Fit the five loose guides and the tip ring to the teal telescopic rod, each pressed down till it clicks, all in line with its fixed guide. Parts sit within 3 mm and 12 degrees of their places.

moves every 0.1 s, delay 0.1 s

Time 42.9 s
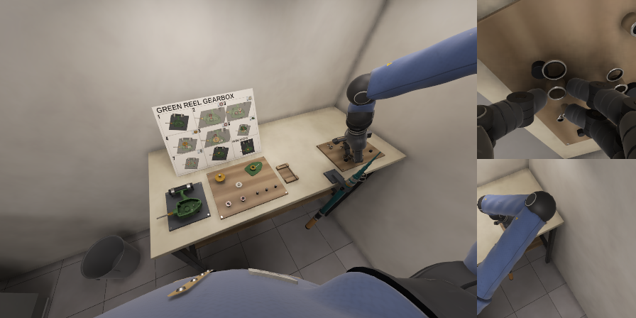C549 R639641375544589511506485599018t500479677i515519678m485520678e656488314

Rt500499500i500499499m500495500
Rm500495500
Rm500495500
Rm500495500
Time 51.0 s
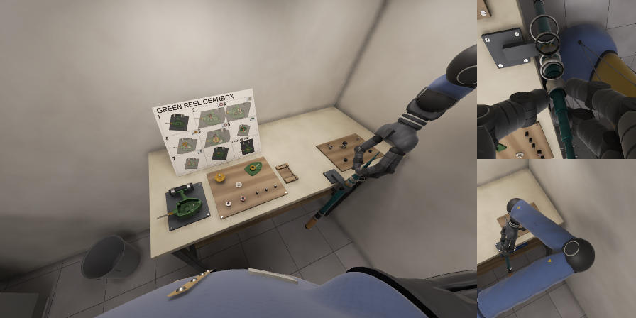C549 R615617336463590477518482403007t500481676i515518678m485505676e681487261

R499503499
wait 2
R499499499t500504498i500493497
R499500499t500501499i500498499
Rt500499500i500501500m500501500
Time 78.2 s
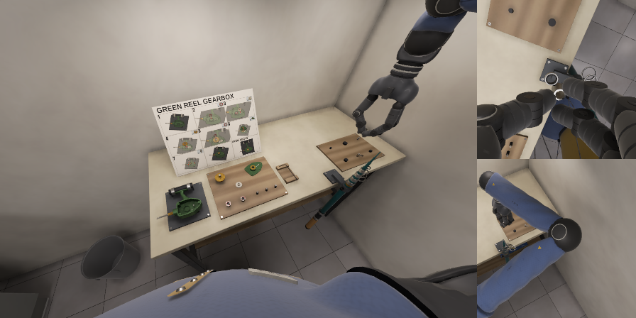C549 R617591358497599488558492419000t500488677i515515679m485506676e674481276

R494483459497536499500
R494488462497535499500
R495493468497532499500e516518473
R496498479498525499500e508507480
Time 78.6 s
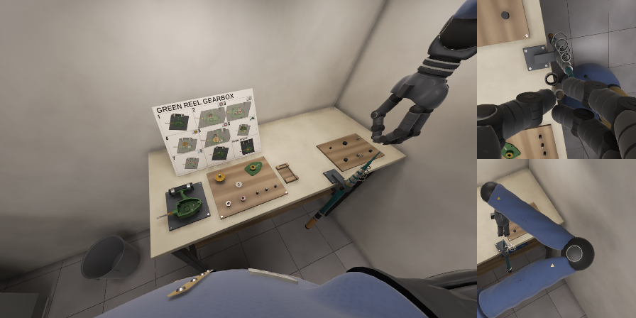C549 R615584342492599489510490401000t500488677i515515679m485506676e683489261

R497501488498517500500e502498486
R497501495498508500500e500497493
Rt500504498i500491496m500501500e501501498
R499499499t500502499i500492497m500503501
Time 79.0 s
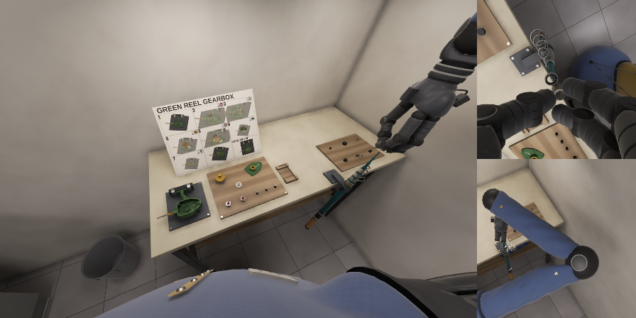C549 R614584336490599489483488402000t500488677i515515679m485506676e684490255

R499498498500500500500
Ri500493497
hold
R499499500500499500500e501500499
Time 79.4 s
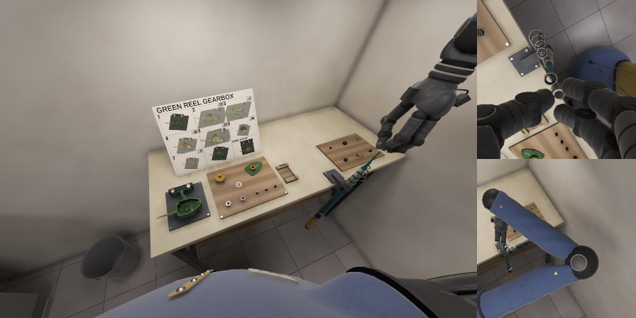C549 R614584336489599489483487402002t500486677i515515679m485508677e684489255

R499501500500495501500e497492497
R498503500500492502500e494487496
R498507499e495490497
R499511499501498500500e497495499
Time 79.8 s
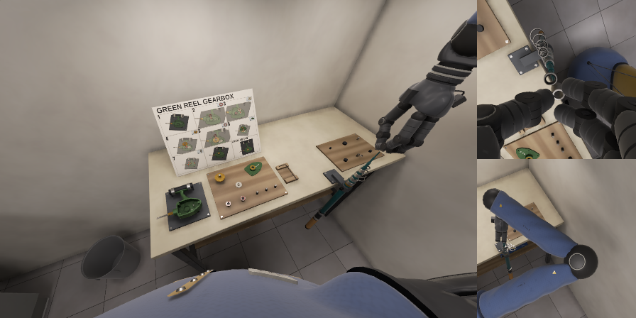C549 R614586336489599488489487401003t500486677i515515678m485508677e682486255

R499516499e497495499
R499519500e494491500
R499518500t500505499e494492502
R498516499t500505498m500499500e499500503
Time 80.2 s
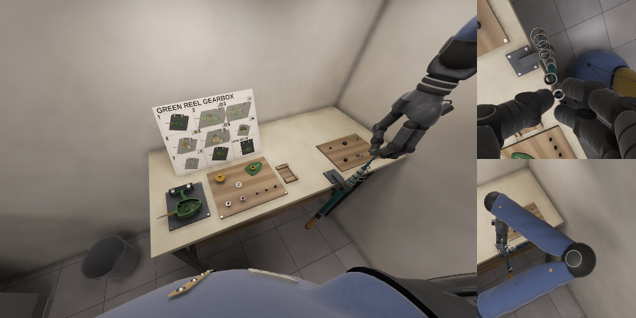C549 R614593336489599488491487401003t500486677i515515678m485508677e679481255

R499513498t500506498i500492497
R499509498t500504498i500493497
R499503499i500494498m500501501
Rt500504499
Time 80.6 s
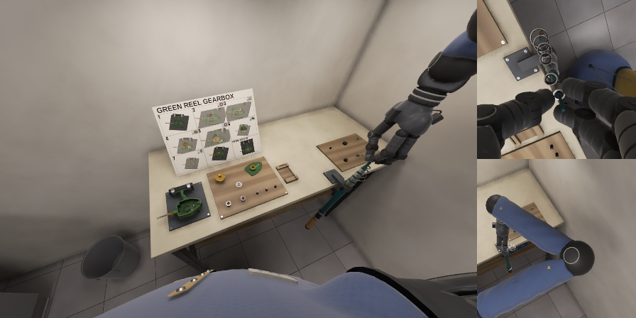C549 R614599336489599488491487401002t500487677i515515678m485508677e679481256

Rm500501500
hold
hold
R500500498501500501500
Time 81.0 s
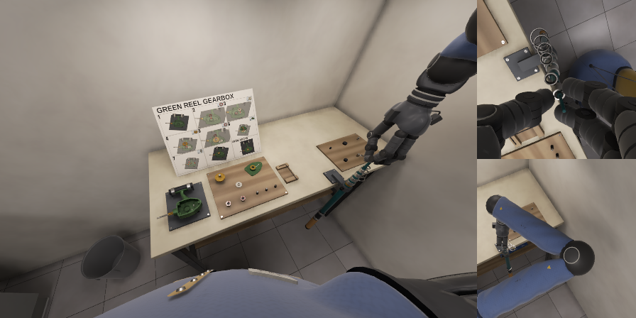C549 R614599336489599489491488401003t500486677i515515678m485509677e679481256

R500501498502500501500
R500502498
R499503499
R498504500
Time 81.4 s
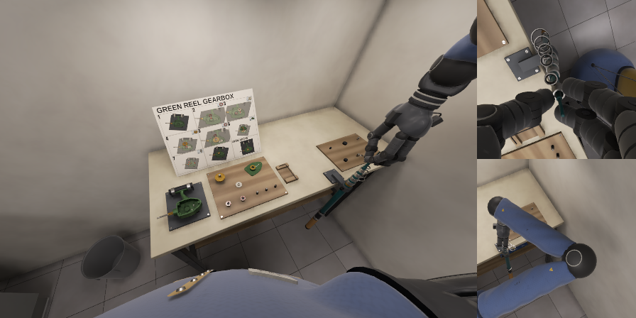C549 R614600336488599490491489401003t500487677i515515678m485509677e681483255

R498506500
R499509499
R499511498
R499509499
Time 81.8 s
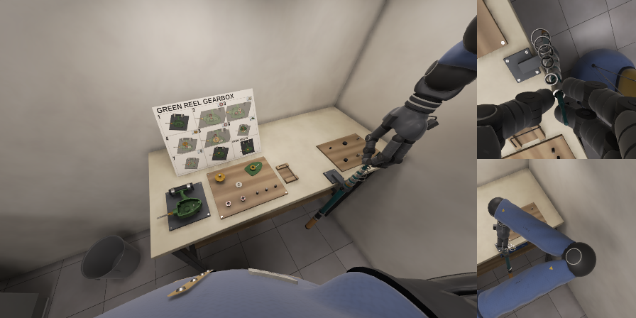C549 R614603336488599490491489401003t500487677i515515678m485509677e681484256

R499506499
hold
hold
hold
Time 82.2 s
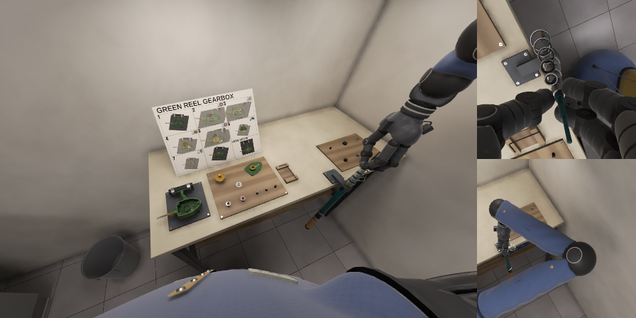C549 R614606336488599490491489401003t500487677i515515678m485509677e682486257

R499500499t500503499
Rt500501499i500497499
Rt500499500i500501500
Rt500498500i500502500m500502500
R498497499t500497500i500503500m500504500
R498494498t500496500i500504500m500505500
R498492498
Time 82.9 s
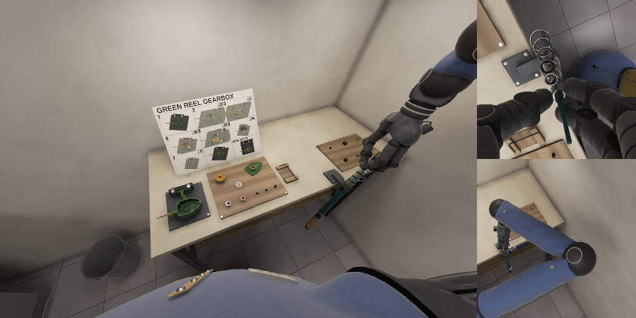C549 R614606336488599490491489401007t500484677i515517679m485510677e682486257

R498492499t500497500i500500499m500504501
Rt500499500i500498500m500503501
Ri500498500m500503501
Rt500501499
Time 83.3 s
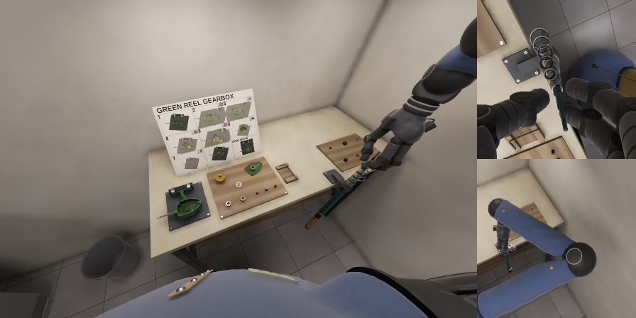C549 R614604336488599490491489401013t500481677i515519678m485515677e681485257

hold
Rt500506499i500495499m500496500
Rt500505500i500494500
Rt500505500m500495500
Rt500504500i500495500m500495500
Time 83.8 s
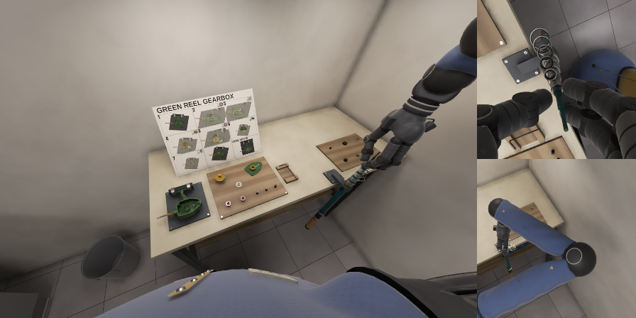C549 R614604336488599490491489401006t500485676i515514678m485514678e681485256

Rt500505500i500499499m500496500
Rt500499500i500500499m500495500
Rt500511495i500489496m500492497
Rt500521489i500481492m500486493
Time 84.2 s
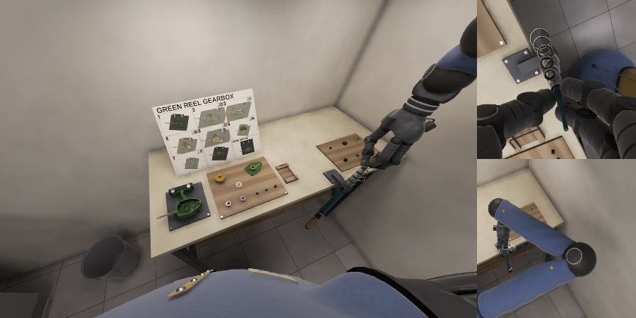C549 R614604336488599490491489401001t500488677i515513678m485509678e681485256

Rt500516492i500485494m500491495
R499500498t500514493
R499503498t500517492i500483493m500493497
R499506498t500515493i500484494m500495497
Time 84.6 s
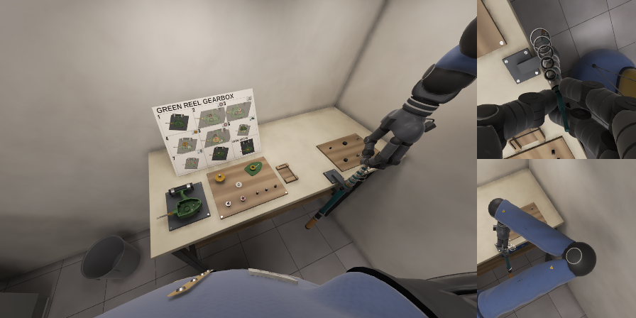C549 R614604336488599490491489401000t500490676i515512678m485502675e681485256

R499509498t500518491i500482493m500492496
R499512498t500522488i500480491m500490494
R499514498t500524486i500477490m500487493
R499516498t500527485i500474489m500485492
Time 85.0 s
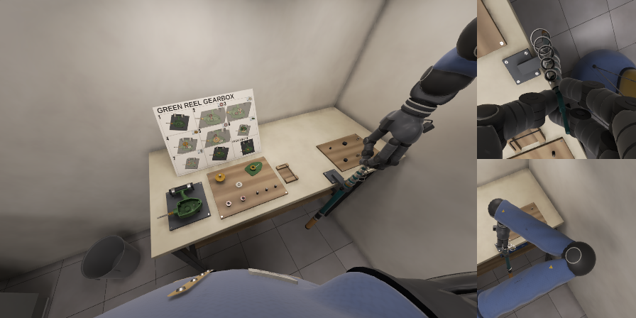C549 R614605336488599490491489401000t500492675i515512677m485502675e682485258

R499517497t500528483i500471487m500483491
hold
hold
R499508497t500521488i500478491m500488493
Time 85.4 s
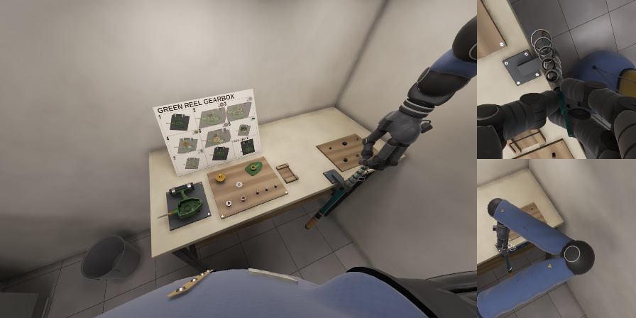C549 R614606337489599490491489401000t500493673i515513677m485501674e681485260

R499501496t500507497i500492498m500496498
R499499496t500499500i500501500m500501500
R499496497t500498500i500502500m500502500
R499485497t500498499i500503500m500503500
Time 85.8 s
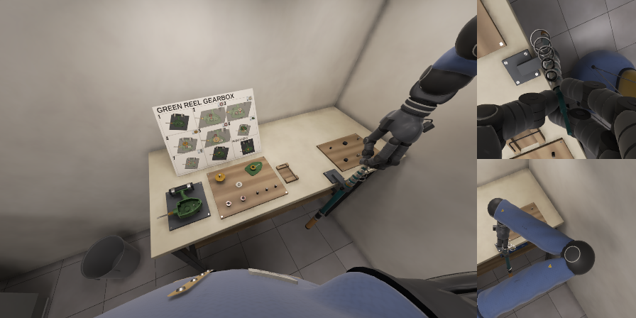C549 R614605336489599490491489401000t500491674i515513677m485502674e681484258

R499471498t500497499i500504500m500504500
R498454498t500494500i500505500m500512502
R501447501500502501500t500492502i500503501m500513503
R512465516500512502500m500511503
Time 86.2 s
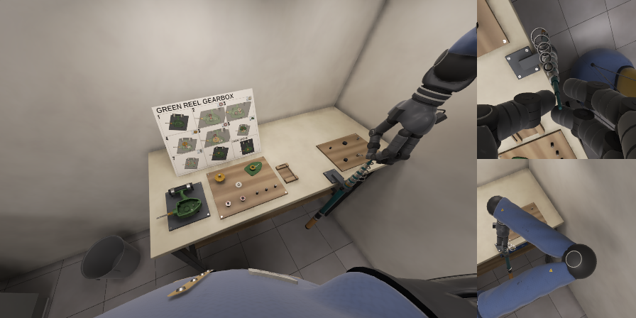C549 R614594335488599491491489401003t500487674i515517677m485507675e679480252

R526493533500522503500t500496502m500507502
R534513543500525504500t500498501
R536520545501524503500
R534525542502523502500
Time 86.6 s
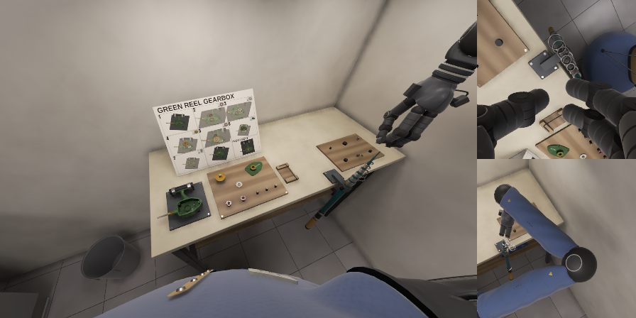C549 R623587348481598495467489406016t500480676i515519678m485518678e681482252

R532528540502522502500
R530533538503520502500
R529539537503520501500
R527546533503519500500e513536516
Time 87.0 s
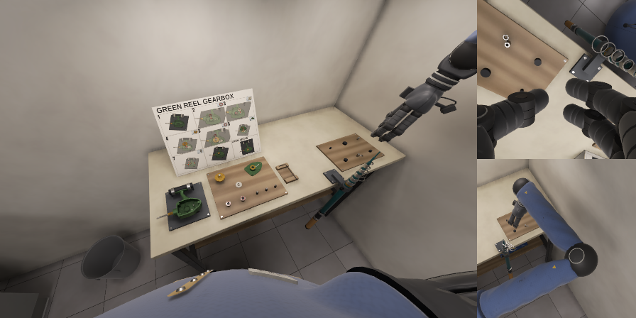C549 R637599366477597503440488421016t500480676i515519678m485519678e685492259

R523550528503517500500
R517553521503514501500
R511552514503511500500
R505543507502508500500
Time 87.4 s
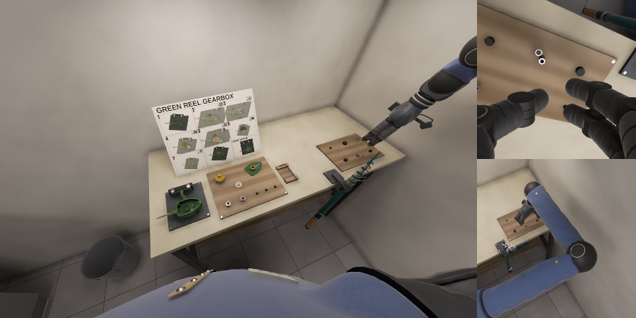C549 R647620378477597510423488437016t500480676i515519678m485519678e689505266

R502530502502505500500
R500515499
hold
R499499499
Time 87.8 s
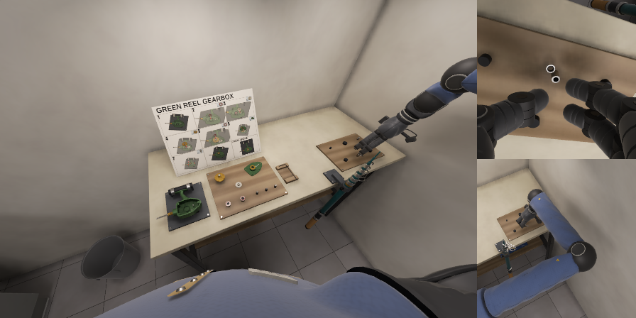C549 R649634381477596514419489443016t500480676i515519678m485519678e690512268

hold
hold
hold
R499505499500499499500
R498511499
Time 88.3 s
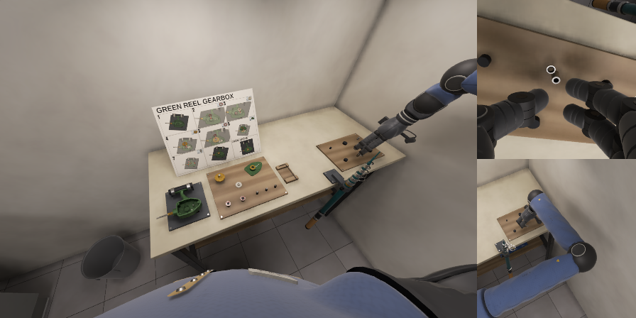C549 R649635381477596514418489443016t500480676i515519678m485519678e691512268

R498513499500499499500
R499510499
R500506498
R500502499500500500500
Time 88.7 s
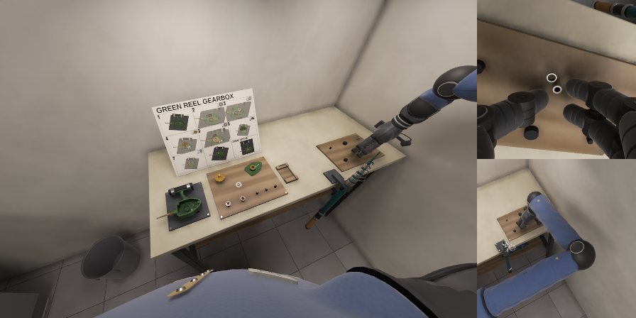C549 R648640381478597513419490442016t500480676i515519678m485519678e690513270

R499500499
hold
hold
hold
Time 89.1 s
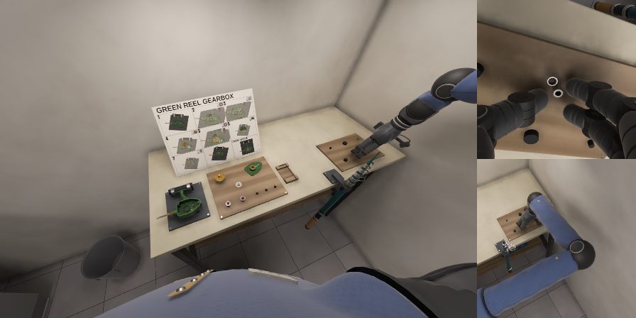C549 R648641381478597513419490442016t500480676i515519678m485519678e690513271

Rt500504500i500495500m500496500
R499499498
Rt500504500i500495500m500496500
Rt500504500i500495500m500496500
Rt500504500i500495500m500496500
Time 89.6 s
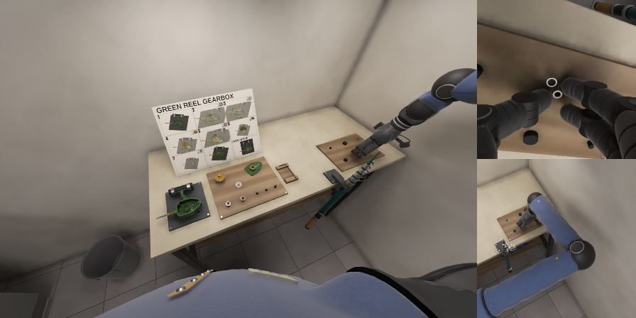C549 R648641380478597513419490442008t500484676i515514678m485515678e690513270

Rt500504500i500495500m500496500
Rt500499500i500499499m500496500
Rm500496500
Rm500496500
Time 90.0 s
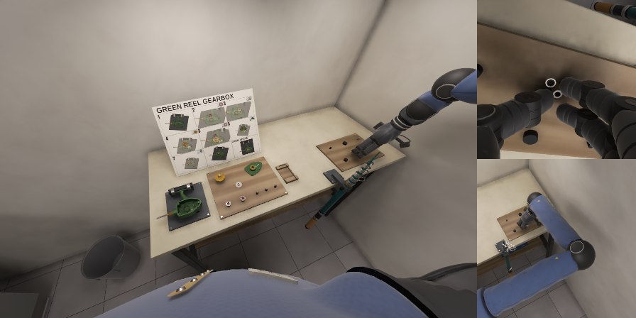C549 R648641380478597513419490442003t500486677i515513679m485511678e690513271

Rt500505499i500496499m500500499
Rt500507498i500493499m500499499
Rt500509497i500491498m500498498
R499495499i500491497
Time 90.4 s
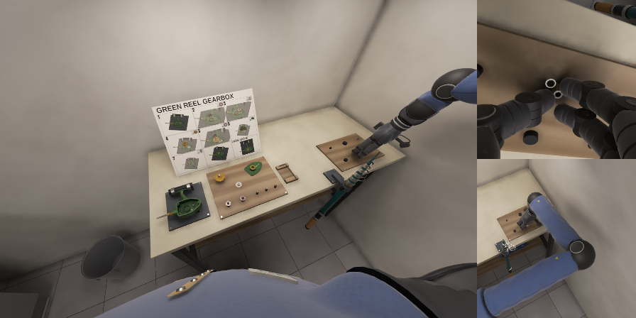C549 R648641380478597513419490442000t500487676i515512679m485508677e690513270

R499490499m500497499
R498478499500499500500i500491496
R497464497500498500500t500505498m500500501
R493451492499495500500t500504499i500492497
